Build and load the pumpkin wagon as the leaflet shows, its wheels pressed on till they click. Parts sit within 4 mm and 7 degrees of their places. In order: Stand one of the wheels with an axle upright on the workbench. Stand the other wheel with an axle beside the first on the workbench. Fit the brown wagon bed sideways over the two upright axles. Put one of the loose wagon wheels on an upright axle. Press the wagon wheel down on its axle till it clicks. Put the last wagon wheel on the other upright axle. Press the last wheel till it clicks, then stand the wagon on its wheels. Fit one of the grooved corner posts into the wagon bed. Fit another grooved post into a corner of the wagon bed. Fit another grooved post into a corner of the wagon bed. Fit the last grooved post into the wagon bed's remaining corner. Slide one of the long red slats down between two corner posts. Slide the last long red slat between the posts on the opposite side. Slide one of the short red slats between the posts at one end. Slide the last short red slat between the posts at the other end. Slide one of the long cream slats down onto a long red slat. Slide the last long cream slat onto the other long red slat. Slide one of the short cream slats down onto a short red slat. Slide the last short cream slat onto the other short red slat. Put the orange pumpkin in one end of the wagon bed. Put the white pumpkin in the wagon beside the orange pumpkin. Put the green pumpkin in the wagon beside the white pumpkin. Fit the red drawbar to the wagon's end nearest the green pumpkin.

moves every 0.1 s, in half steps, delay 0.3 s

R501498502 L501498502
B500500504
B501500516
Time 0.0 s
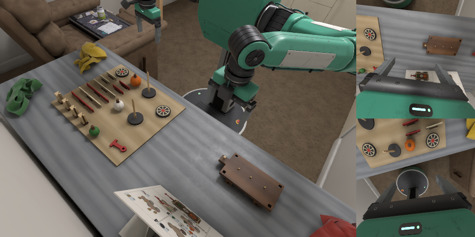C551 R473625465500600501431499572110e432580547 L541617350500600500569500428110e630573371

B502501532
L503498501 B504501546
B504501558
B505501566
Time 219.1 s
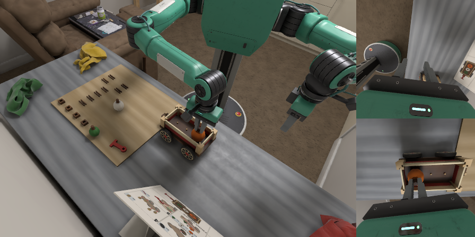C551 R526654361500600501417499556021e471602435 L595627349499600500433500425046e676594388

hold
hold
R492472505
R480448513500500500511
R449456531
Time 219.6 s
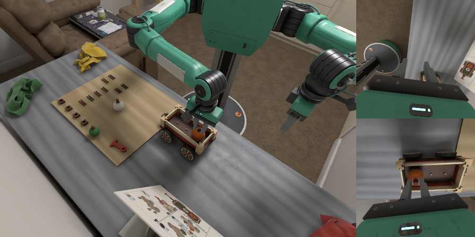C551 R526654361499600501417499556021e471602435 L595627349499600500433500425046e676594388

R416482547
R397496555
R396498556499500498500e420496564
R398498556e423498569
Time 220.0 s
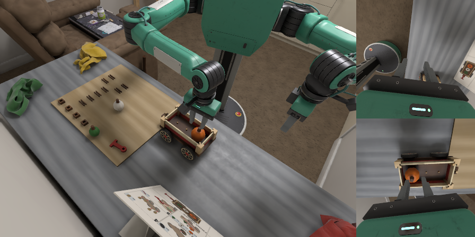C551 R519647365499600501417499556032e461599441 L595627349499600500433499425046e676594388

R399498558
R399498558
R398500556
R397498555
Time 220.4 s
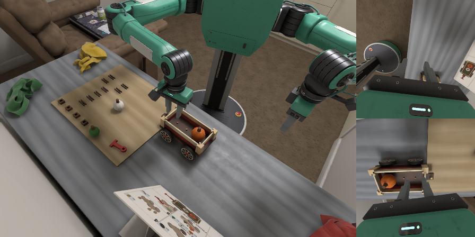C551 R497646376500600500417500556032e444599456 L594627349499600500433500425046e676594388

R400498555
R400498555
R400500555
R398502556
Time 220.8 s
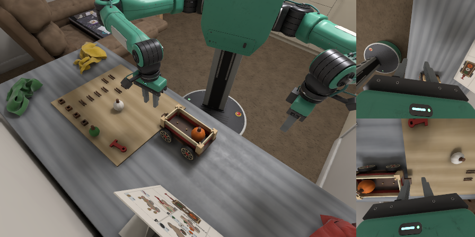C551 R478647386500600500417500555032e435600468 L594627350499600500433500425046e676594388

R402508554498500501500e472502571
R416530547e476508563
R434550538
R464558521
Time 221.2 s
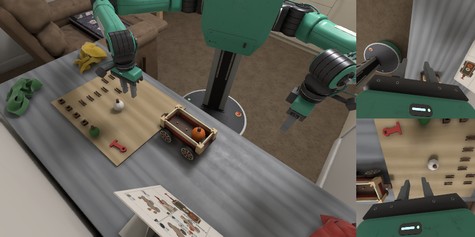C551 R454647400500600500417500556032e424601490 L594627350499600500433500425046e676594388

R488552508
R500528500
hold
hold
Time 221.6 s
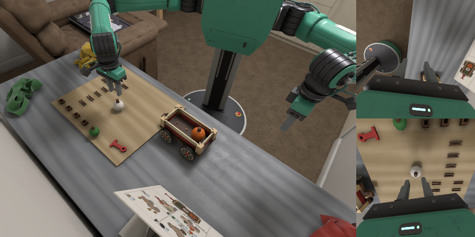C551 R443656406500600500417501555032e422604497 L594627350499600500433500425046e676593388

hold
hold
hold
R504498500
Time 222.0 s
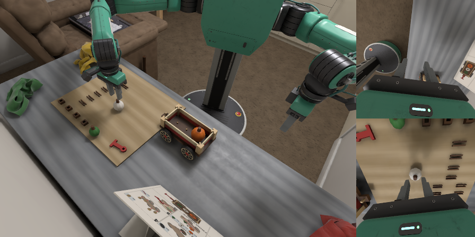C551 R443660406500600500417500556032e422605497 L594627350499600500433500425046e676593388

hold
hold
hold
hold
hold
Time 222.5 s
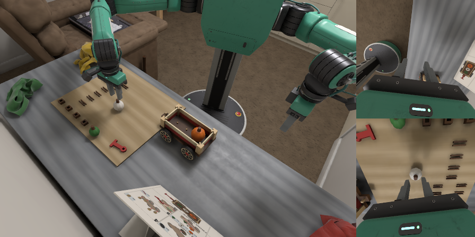C551 R443660406500600500417500556032e422605497 L594627350499600500433500425046e676593388

hold
R503514501
R503530501
R501538502
R499532503
R502518503
hold
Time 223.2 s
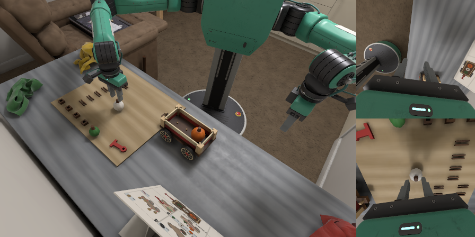C551 R443663406500600500417500556032e422606496 L594627350499600500433500425046e676593388

hold
R501498502500500500468
hold
hold
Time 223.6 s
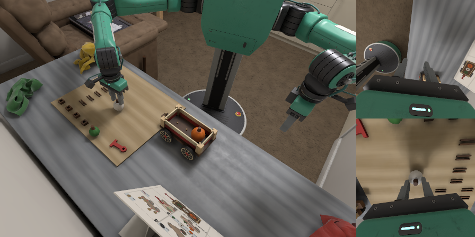C551 R443668406500600500417500556032e422608497 L594627350499600500433500425046e676593388

hold
hold
hold
R501472502
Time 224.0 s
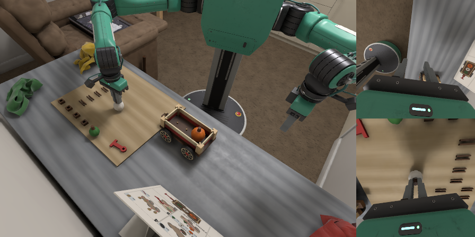C551 R443668406500600500417500556011e422608497 L594627350499600500433500425046e676593388

R501440502
R501410502
R503396501e502462492 Le497502499
R509390499e506458480
R522398493501502502500e508462476
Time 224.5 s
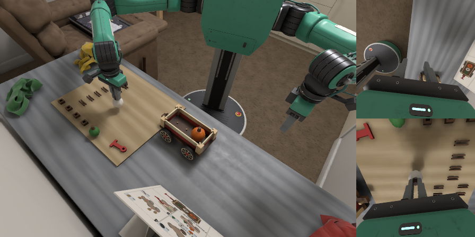C551 R443657406500600500417500556011e422605497 L594627350499600500433500425046e676593388

R551426479500506500500 Le496504498
R577458464500508500500
R595482455502510499500
R600492452500510500500
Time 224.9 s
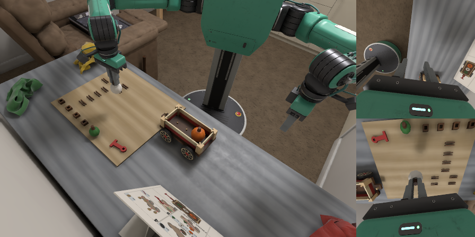C551 R448637403500600499418500557011e424597492 L594627350499600500433500425046e676593388

R601498454500510500500
R600498456500510500500
R599498455500510500500e546488425
R598498453500510500500e553488423
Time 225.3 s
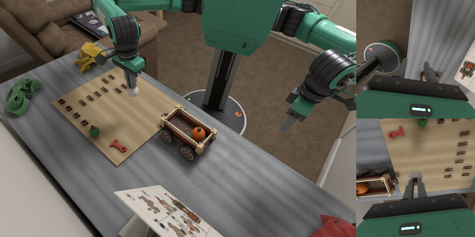C551 R468635393500600500422499563011e430595476 L594627349499600500433500425046e676594388

R599498455500512500500
R599498455499512498500
R598498456497510499500
R598500456498510501500
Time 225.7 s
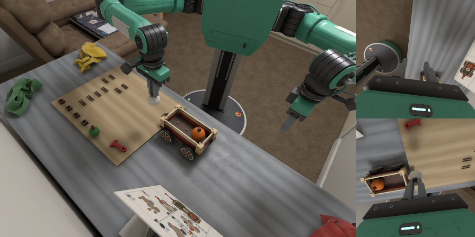C551 R489635383499600501428499569011e441593461 L594627349499600500433500425046e676594388

R593510456500510500500
R582520461500508500500
R550532477
R520538494497502499500
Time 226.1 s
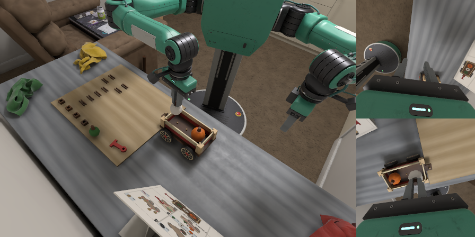C551 R510636373499600501433499575011e455593446 L594627350499600500433500425046e676594388

R499526503
hold
hold
hold
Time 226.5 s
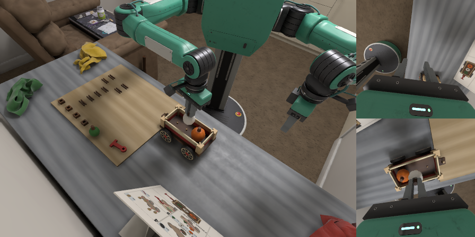C551 R517643369499600500435499576011e460596442 L594627349499600500433500425046e676594388

hold
R499498503
R498498504
hold
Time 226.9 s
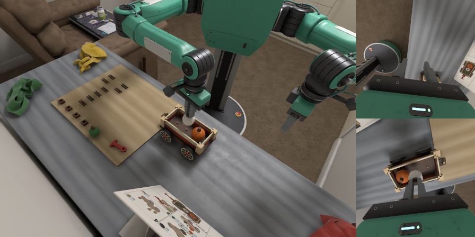C551 R516643369499600500435499576011e459596442 L595627349499600500433500425046e676594388

R498498504
hold
hold
hold
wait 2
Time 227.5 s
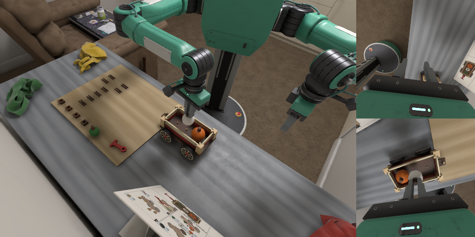C551 R516643370499600500435499576011e459596442 L595627349499600500433500425046e676594388

R500518504
R500538504
R498546504
R498538501500500500500
R499526503
R499514503
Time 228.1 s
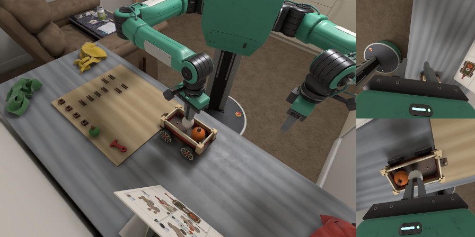C551 R516648370499600500435499576011e459598443 L595627349499600500433500425046e676594388

R499508503
R499506503
hold
R499500503
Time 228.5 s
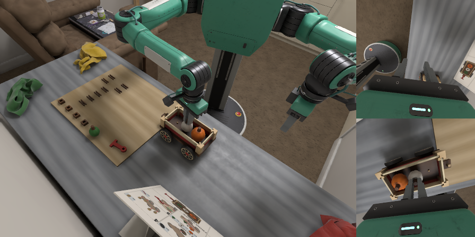C551 R516654370499600500435499576011e459601443 L595627349499600500433500425046e676594388

hold
hold
R499502503
R499506503
hold
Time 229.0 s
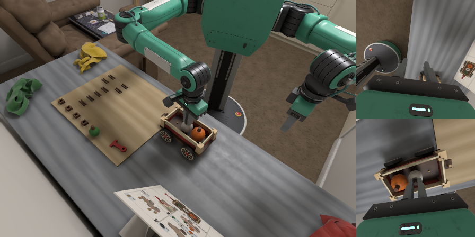C551 R516655370499600500435499576011e459602443 L595627349499600500433500425046e676594388

hold
R499500503500500500510
hold
hold
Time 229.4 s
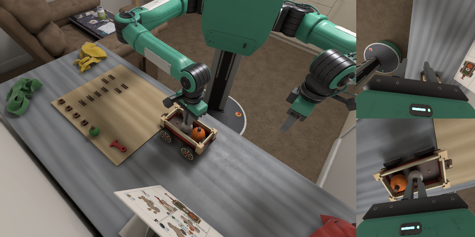C551 R516655370499600500435499576011e459602443 L595627349499600500433500425046e676594388

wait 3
R497468502
R489442502500500500511
R453448502
R411474503
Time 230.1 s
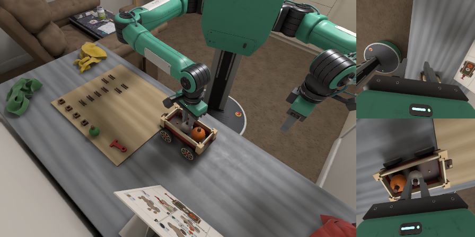C551 R516655370499600501435499576021e459601443 L595627349499600500433500425046e676594388

R385492503
R382496502
R385498503
R385498503
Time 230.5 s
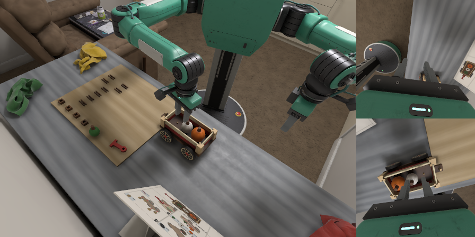C551 R507647370499600500435499576032e454598446 L595627349499600500433499425046e676594388

R385498503
R385498503e472496535
R385498503497500499500
R387498502
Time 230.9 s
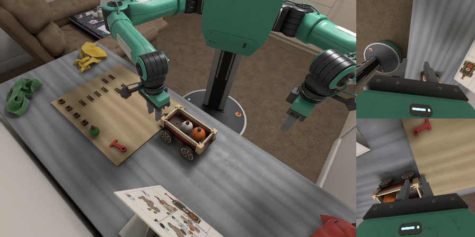C551 R479647370499600501435499576032e443599457 L594627349499600500433500425046e676594388

R387498502
R386498500
R387502502
R391512501
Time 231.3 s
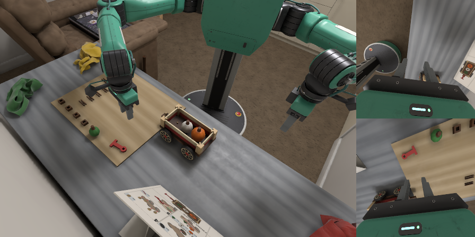C551 R455647371500600500435500576032e439598463 L594627350499600500433500425046e676594388

R408538502
R435562502
R466566503
R489552502
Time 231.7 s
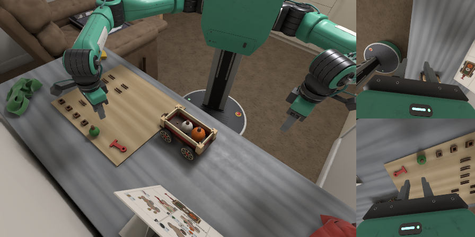C551 R434648371500600500435500576032e438599464 L594627350499600500433500425046e676594388

R501526502
hold
hold
hold
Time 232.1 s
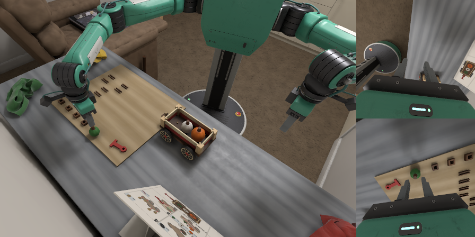C551 R425661371500600500435500576032e438605463 L594627349499600500433500425046e676594388

R501498502
R503498501
hold
hold
hold
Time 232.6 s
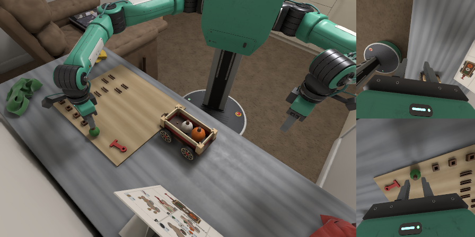C551 R425661371500600500435500576032e438605463 L594627350499600500433500425046e676594388

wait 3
R501514502
R502530503
R504536502
R501530502
R501518502
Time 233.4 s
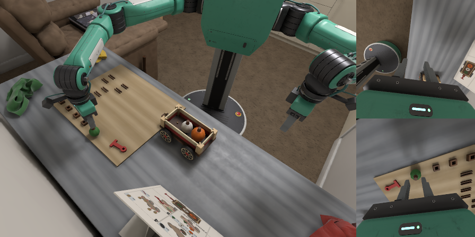C551 R425662370500600500435500576032e438605463 L594627350499600500433500425046e676594388

hold
hold
R502498503500500500468
hold
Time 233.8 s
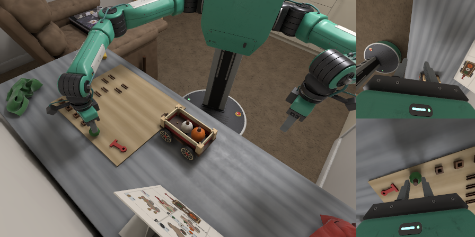C551 R425669370500600500435500576032e439608463 L594627350499600500433500425046e676594388

hold
R501498502
hold
hold
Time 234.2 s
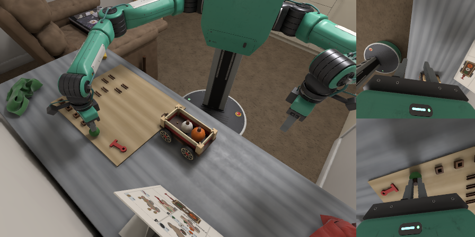C551 R425669371500600500435500576011e438608463 L594627350499600500433500425046e676594388

R501470502
R501438502
R502408503
R503396505
R510390505
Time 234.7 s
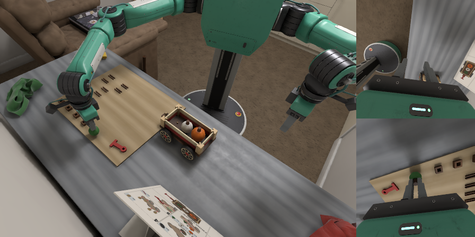C551 R425663370500600500435500576011e438606463 L594627349499600500433500425046e676594388

R525398505500498500500
R558428508500496500500
R588460510500496500500
R605484511502494499500
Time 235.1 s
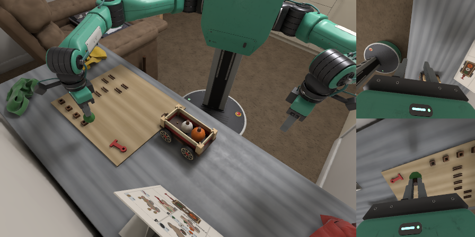C551 R428642371500600500434500576011e438596464 L594627350499600500433500425046e676594388

R610492512502494499500e506496494
R613498513502494499500e510496486
R611500514500492500500
R610500512500492500500
